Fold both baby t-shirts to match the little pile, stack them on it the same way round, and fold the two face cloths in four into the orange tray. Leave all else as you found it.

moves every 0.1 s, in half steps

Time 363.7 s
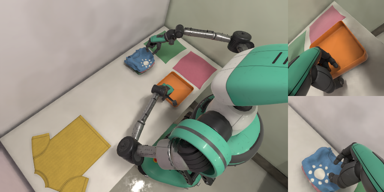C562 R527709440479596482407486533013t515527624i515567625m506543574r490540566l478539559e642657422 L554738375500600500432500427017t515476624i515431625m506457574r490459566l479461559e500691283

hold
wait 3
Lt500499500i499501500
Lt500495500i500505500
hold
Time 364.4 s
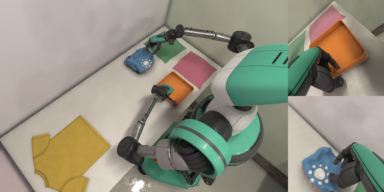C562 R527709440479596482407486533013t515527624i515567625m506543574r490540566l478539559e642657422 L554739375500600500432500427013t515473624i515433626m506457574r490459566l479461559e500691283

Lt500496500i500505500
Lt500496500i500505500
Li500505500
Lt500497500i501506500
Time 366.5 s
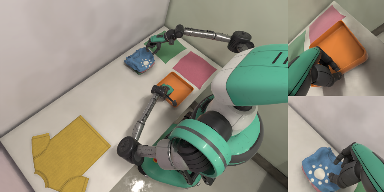C562 R527709440479596482407486533013t515527624i515567625m506543574r490540566l478539559e642657422 L554739375500600500432500427000t515460624i516447625m506456568r491460560l479461554e500691283

Lm500500497r499499497l500499498
hold
Lm500500497
Lm500499498r500499499l500499499
L496498496
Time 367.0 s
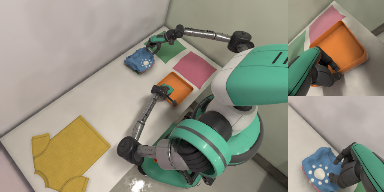C562 R527709440479596482407486533013t515527624i515567625m506543574r490540566l478539559e642657422 L554739375500600500432500427000t515460624i516447625m506456564r490458557l478460552e500691283

L488498489
L480500481m500499499r500499499l500499499
L474500475
L470500471
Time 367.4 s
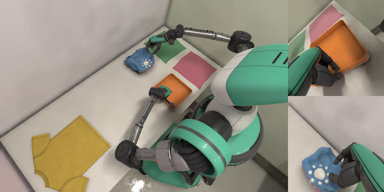C562 R527709440479596482407486533013t515527624i515567625m506543574r490540566l478539559e642657422 L550739371500600500432500427000t515460624i516447625m506454563r490457556l478458551e498690279

L465498467
L465500464
L465500464
L464500465
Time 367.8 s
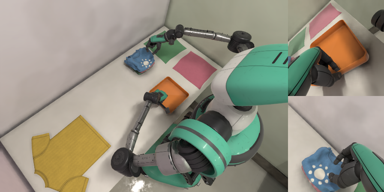C562 R527709440479596482407486533013t515527624i515567625m506543574r490540566l478539559e642657422 L543739363500600500432500427000t515459624i516447625m506454563r490457556l478458551e495687271

L461498465
L462498464
L462500464
L464500465
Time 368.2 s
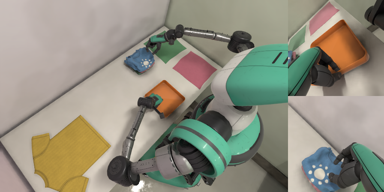C562 R527709440479596482407486533013t515527624i515567625m506543574r490540566l478539559e642657422 L535738356500600500432500427000t515459624i516447625m506454563r490457556l478458551e492682262

L465500464
L465500464
L464498465
L464498465500498500500
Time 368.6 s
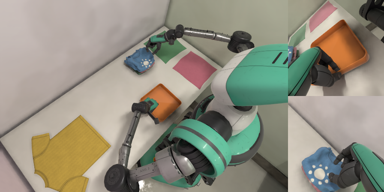C562 R527709440479596482407486533013t515527624i515567625m506543574r490540566l478539559e642657422 L528738349500600500432500427000t515459624i516447625m506454563r490457556l478458551e491677254

L462500464
L462500464
L464498465
L464498465
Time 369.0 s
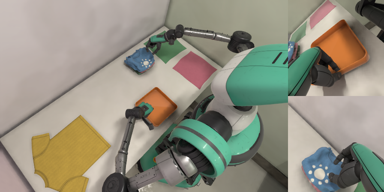C562 R527709440479596482407486533013t515527624i515567625m506543574r490540566l478539559e642657422 L521738341500600500433500426000t515459624i516447625m506454563r490457556l478458551e490671246

L464500465
L462500464
L462500464
L465498467
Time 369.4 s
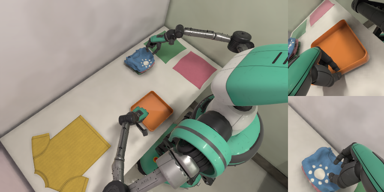C562 R527709440479596482407486533013t515527624i515567625m506543574r490540566l478539559e642657422 L513738334500600500432500426000t515459624i516447625m506454563r490457556l478458551e491665239

L468500470
L474500475
L480500481t502487495
L487498488
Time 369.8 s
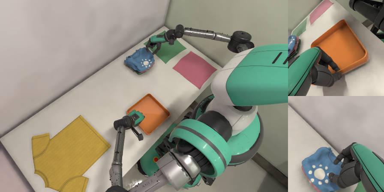C562 R527709440479596482407486533013t515527624i515567625m506543574r490540566l478539559e642657422 L509738329500600500432500426000t515459624i516447625m506454563r490457556l478458551e491660236

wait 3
Lt502492497i502509497
Lt500498499i500502499
Lt500501500i500499500
L500500500t500501500i500498500
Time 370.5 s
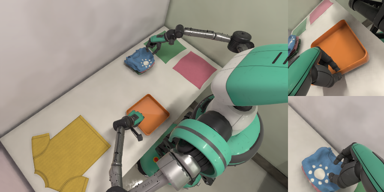C562 R527709440480596482407486533013t515527624i515567625m506543574r490540566l478539559e642657422 L508738328500600500432500426000t515461624i516445625m506454563r490457556l478458551e491660235

Lt500501500i500498500
Lt500502500i499498500
Lt500507500i499493500m500500502r500501502l500501501
Lt500511500i499489500m500502506r500503503l501503503
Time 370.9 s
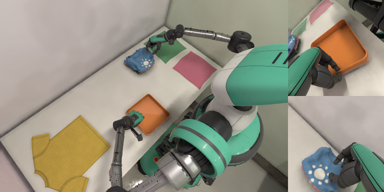C562 R527709440479596482407486533013t515527624i515567625m506543574r490540566l478539559e642657422 L508738328500600500432500426002t515465624i516441625m506454564r490458557l478459551e491660235

Lm500501504r500502506l501502505
Lm500501507r500501504
Lm500499504r500500503l500500502
Lr500500502l500499503
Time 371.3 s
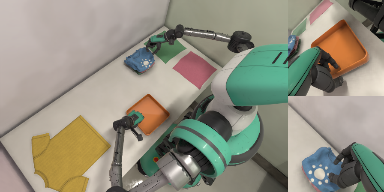C562 R527709440479596482407486533013t515527624i515567625m506543574r490540566l478539559e642657422 L508738328500600500432500426013t515473624i515433625m506456571r490460562l478461556e491660235

Lm500500502r500500502
Lm500500502r500500502
Lr500500502l500500502
Lm500500502r500500502
L500496500r500500502
L500482500m500501501l501501501
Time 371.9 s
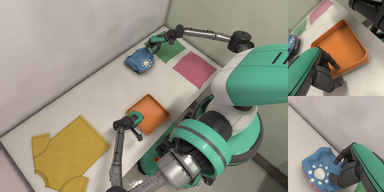C562 R527709440480596482407486533013t515527624i515567625m506543574r490540566l478539559e642657422 L508738328500600500432500426014t515473624i515433625m506456574r490460565l478460559e491660235

L500468500
L499456501500498500500
L499450507500494500500
L498448517500486497500
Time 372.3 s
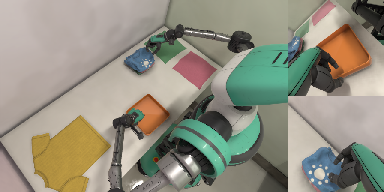C562 R527709440479596482407486533013t515527624i515567625m506543574r490540566l478539559e642657422 L508730329500600500434500425013t515473624i515433625m506457574r490460566l479461560e491656234

L499452530501478493500
L500454547501472490500
L500458561500472492500
L500460572501472493500e485524541
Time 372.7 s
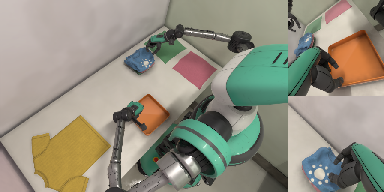C562 R527709440479596482407486533013t515527624i515567625m506543574r490540566l478539559e642657422 L508721338505600501448503415013t515473624i515433625m506457574r490460566l479461560e490657236

L499466576501472493500
L500472575501472493500
L500480572501474493500
L500482569503476494500
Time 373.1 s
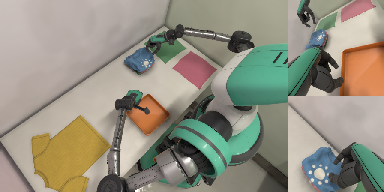C562 R527709440480596482407486533013t515527624i515567625m506543574r490540566l478539559e642657422 L507715353510599503466506406013t515473624i515433625m506457574r490460566l479461560e487663246

L501486568504476496500
L503488566506476497500
L503490566506476497500
L500488566506478497500
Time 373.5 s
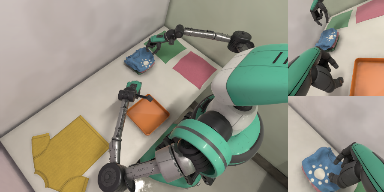C562 R527709440480596482407486533013t515527624i515567625m506543574r490540566l478539559e642657422 L507712367512599508482510402013t515473624i515433625m506457574r490460566l479461560e486669257

L501490568506478497500
L501492568506476497500
L503492569506476497500
L501492571506478497500
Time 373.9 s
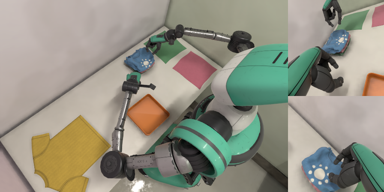C562 R527709440480596482407486533013t515527624i515567625m506543574r490540566l478539559e642657422 L507710381513598513499513401013t515473624i515433625m506457574r490460566l479461560e486674268

L501494571506478497500
L501498565506480497500
L503498558504482498500
L502498547504484498500
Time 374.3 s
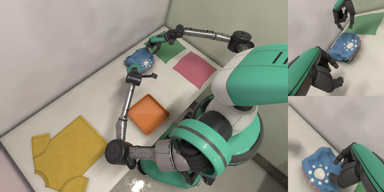C562 R527709440480596482407486533013t515527624i515567625m506543574r490540566l478539559e642657422 L507710395514597518513516402013t515473624i515433625m506457574r490460566l479461560e489678280

L502498532504488498500
L499500516
hold
hold
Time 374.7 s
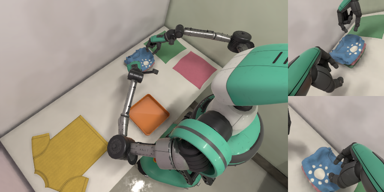C562 R527709440479596482407486533013t515527624i515567625m506543574r490540566l478539559e642657422 L507709400514597520518518403013t515473624i515433625m506457574r490460566l479461560e490680284

hold
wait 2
B501495500
B502486501
L503500503 B502478501
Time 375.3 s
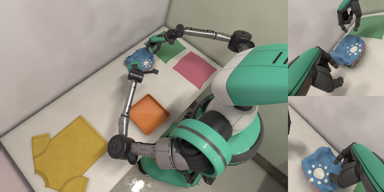C562 R528709441480596482407487533013t515527624i515567625m506543574r490540566l478539559e643657424 L507709401514597521518518403013t515473624i515433625m506457574r490460566l479461560e492680285

B502480501
hold
hold
hold
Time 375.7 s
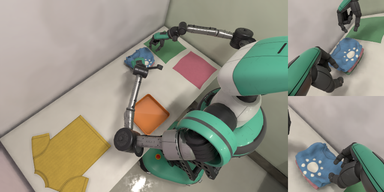C562 R532710447479596481407486533013t515527624i515567625m506543574r490540566l478539559e646657428 L512710407513597520518517403013t515473624i515433625m506457574r490460566l479461560e495680289

hold
hold
hold
hold
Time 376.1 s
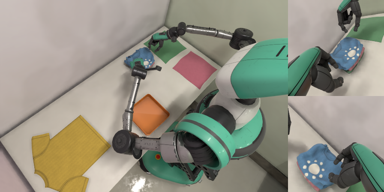C562 R531710446479596482407486533013t515527624i515567625m506543574r490540566l478539559e646657428 L511710406513597520518518403013t515473624i515433625m506457574r490460566l479461560e495680289

hold
hold
hold
R500500503 L500500511500498500500
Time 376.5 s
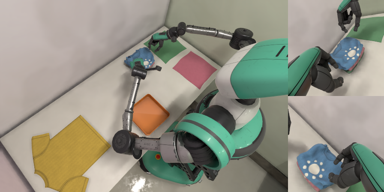C562 R531709446480596482407486533013t515527624i515567625m506543574r490540566l478539559e646657428 L511709405513597521518518403013t515473624i515433625m506457574r490460566l479461560e495680289

R497500506500502500500 L499500524500494500500
R492500509501504499500 L496500535499492499500
R490502510503504500500 L492500540499490499500
R488504513503504500500 L490502548499488499500
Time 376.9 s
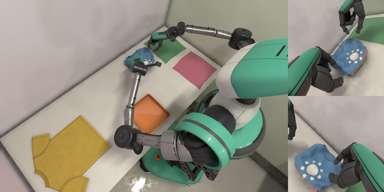C562 R530710447480596483407486535013t515527624i515567625m506543574r490540566l478539559e644657428 L510710412513597520523517404013t515473624i515433625m506457574r490460566l479461560e497680295

R488508516503506500500 L488502553499486499500
R483510517504506499500 L488502553499484499500
R483512520504506499500 L487504551499484499500
R482510519503506500500 L484504551499484501500
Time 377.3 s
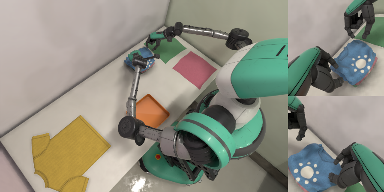C562 R527712451480597486408486538013t515527624i515567625m506543574r490540566l478539559e641658428 L507710422513597520533515407013t515473624i515433625m506457574r490460566l479461560e500680306

R481512520503506500500 L483506550499486501500
R479514522501506499500 L481506548500488500500
R479516522501504499500 L478508546500490500500
R478520523 L477512544500494500500
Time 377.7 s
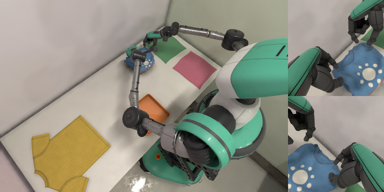C562 R522715455480597487410486541013t515527624i515567625m506543574r490540566l478539559e635660428 L503712432511597520541514410013t515473624i515433625m506457574r490460566l479461560e505677316

R475526526 L477516544
R475530526 L478520540
R478530523 L478520534
R483524520 L482518527
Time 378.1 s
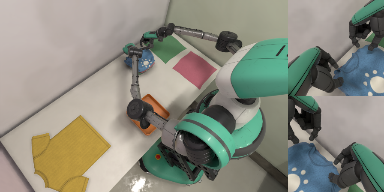C562 R517721460480597487410487541013t515527624i515567625m506543574r490540566l478539559e627663427 L498716440512597520542513410013t515473624i515433625m506457574r490460566l479461560e509674324

R488518516 L486512520
R492510509 L492506511
hold
hold
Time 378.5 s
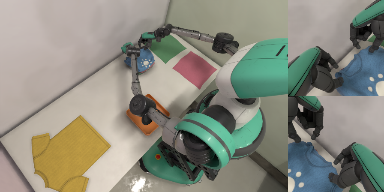C562 R515723462480597487410486541013t515527624i515567625m506543574r490540566l478539559e623665426 L496718443511597520542514410013t515473624i515433625m506457574r490460566l479461560e511672327

hold
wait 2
R500502500 L501506499
R500508500 L501512499
R500514497 L501520499
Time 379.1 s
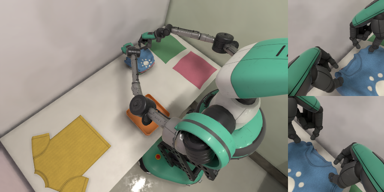C562 R515724462480597488410486541013t515527624i515567625m506543574r490540566l478539559e623665426 L496719443511597520542514410013t515473624i515433625m506457574r490460566l479461560e511673327

R500516497 L503524500
R500520500 L504530499
R500522500 L504532499
R500522497 L501532499
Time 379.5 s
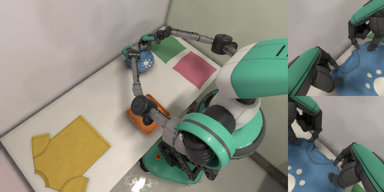C562 R515728462480597488410486541013t515527624i515567625m506543574r490540566l478539559e622667425 L497725443511597520542514410013t515473624i515433625m506457574r490460566l479461560e513675327

R500518497 L501526499
R500514500 L501522499
R500510500 L503516500
R499506499503500500500 L501510499
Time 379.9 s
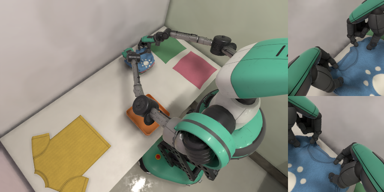C562 R515731462480597487410486541013t515527624i515567625m506543574r490540566l478539559e621668424 L497730443511597520542514410013t515473624i515433625m506457574r490460566l479461560e515676328

hold
hold
Rt500499501 Lt500500501
hold
R500502500 L500500500
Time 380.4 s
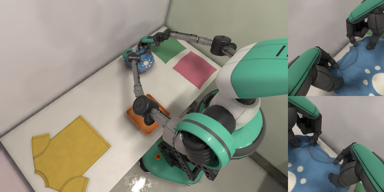C562 R515732462480597489410486541013t515527625i515567625m506543574r490540566l478539559e621668424 L497731443511597520542514410013t515473625i515433625m506457574r490460566l479461560e515676328

R500504500t500499500 L501502501
R500506497 L501504501
R500506497
R500506500 L500502500
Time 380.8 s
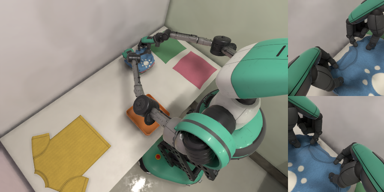C562 R515732462479597489410486541012t515528624i515567625m506543574r490540566l478539559e621668424 L497731443511597520542514410013t515473625i515433625m506457574r490460566l479461560e515676328

R500506500 L500504500
Rt500498500 Lt501501499
R499506499t500497500
L500504503
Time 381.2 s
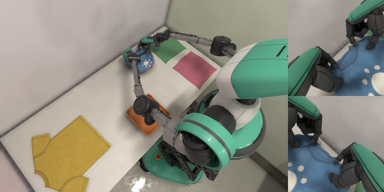C562 R515732462480597489410486541013t515527624i515567625m506543574r490540566l478539559e621668424 L497731443511597520542514410013t515473624i515433625m506457574r490460566l479461560e515676328

R499506499t500497501 L500506503t500501500
Li500501500
Lt500496500i500505499m500500499r500500499l500500499
R500508500 Lt501493499i501508498m500500497r500500497l500500497
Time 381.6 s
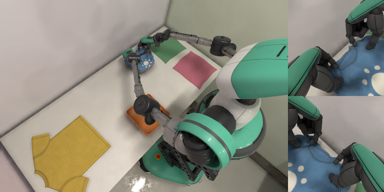C562 R515732462480597489410486541013t515527624i515567625m506543574r490540566l478539559e621668424 L497731443511597520542514410011t515472624i515436625m506457573r490460566l479461560e516676329

hold
Rt501497501 Lt500496499i500503499m500500497r500500497l501500497
Lt499500500i499499500m500500497r500500497l501500497
L500502500t499502501i499498501m500500497
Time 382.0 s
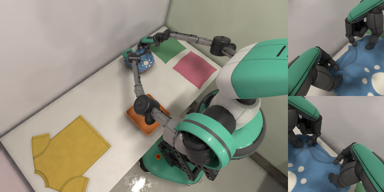C562 R515732462480597489410486541013t515527624i515567625m506543574r490540566l478539559e621668424 L498732443511597520542514410004t516468623i516440624m507456569r490460562l479461556e516676329

Lt499503501i499497501m500500499r500499499l500499499
Lm500500501l500499501
Lr499499502
Lm500500502l500500502
L499504501m500500502r500500502
Lm500500502r500500502l500501502
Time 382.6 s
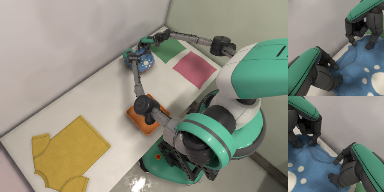C562 R515732462480597489410486541013t515527625i515567625m506543574r490540566l478539559e621668424 L498732443511597520542514410006t516468623i515437625m507457571r490459563l479460557e516676329

hold
L500506500m500500502
hold
Rt500496500 Lr500500501
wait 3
Lt499503501
hold
Rt500497501 Lt499501500i500501500
Lt500493498i501510498m499500499r500500499
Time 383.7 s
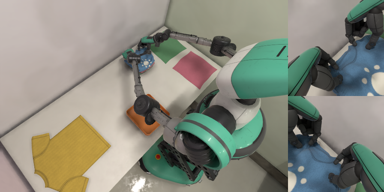C562 R515732462479597489410486541014t515527624i515567625m506543574r490540566l478539559e621669424 L498732443511597520542514410006t516468623i515437625m507457573r490460565l479461558e516676329

Lt501482494i503520493m500500497r500500497l500499498
L500506503t503474489i505526488l501500497
Lt502478491i504520490m500500497r500500497l501499497
Lm500500497r500500497l501499498
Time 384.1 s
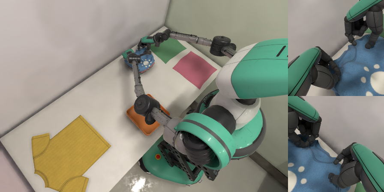C562 R515732462480597489410486541014t515527624i515567625m506543574r490540566l478539559e621668424 L498733443511597520542514410000t516457620i517450621m507457570r490460562l479460556e516676329

L499502501m500500497l500499498
Lt503481491i504518491m500500497r500500497l500500498
L500504500m500500497l500500498
Rt501497501 L500504500t503480491i504520490m500500497r500499497l500499498
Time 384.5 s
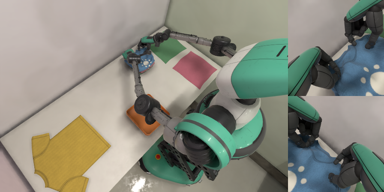C562 R515732462479597489410486541013t515527624i515567625m506543574r490540566l478539559e621668424 L498733443511597520542514410000t515458621i517449622m507456566r490460559l479460553e517676329

L499506501m500500497l500499498
L499506501500498500500t503479491m500499498
Li504521489r500499499
Lt503479490m500499499
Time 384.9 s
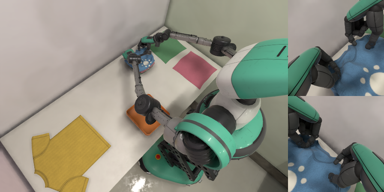C562 R515732462479597489410486541013t515527624i515567625m506543574r490540566l478539559e621668424 L498733443511597521543514411000t515457621i517449623m507455563r490458556l478459551e517676329

Lt503479490i504522489r499499499
Lr499499499
L499508501t503478490i504523488
hold
L500506500
Lt504477489i505524487
